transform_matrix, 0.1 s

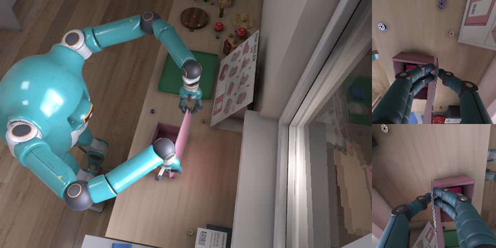R 576 -146 1000, 5 14 -99, -99 15 -2, 0, tips 0 -10 145, 12 5 146, -12 5 146. L 584 138 996, 4 -14 -99, 100 9 3, 3, tips 0 14 146, 12 -7 146, -12 -6 147. Base. Camera 725 -656 2234, -10 50 -86, 97 24 3
right matrix: -0.141 -0.989 0.046 0.576 -0.979 0.146 0.144 -0.146 -0.150 -0.025 -0.988 1.000; gripper: 0.000; thumb: 0.000 -0.010 0.145; index: 0.012 0.005 0.146; middle: -0.012 0.005 0.146
left matrix: -0.084 0.996 0.040 0.584 0.987 0.089 -0.137 0.138 -0.140 0.028 -0.990 0.996; gripper: 0.003; thumb: 0.000 0.014 0.146; index: 0.012 -0.007 0.146; middle: -0.012 -0.006 0.147
base: 0.000 0.000 0.000

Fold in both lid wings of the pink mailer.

right matrix: -0.334 -0.940 0.068 0.569 -0.930 0.340 0.139 -0.144 -0.154 -0.017 -0.988 1.000; thumb: 0.000 0.004 0.138; index: 0.012 -0.006 0.141; middle: -0.012 -0.004 0.141
left matrix: -0.280 0.958 0.062 0.575 0.949 0.286 -0.133 0.136 -0.145 0.021 -0.989 0.996; gripper: 0.000; thumb: 0.000 0.001 0.141; index: 0.012 -0.001 0.143; middle: -0.012 0.003 0.143
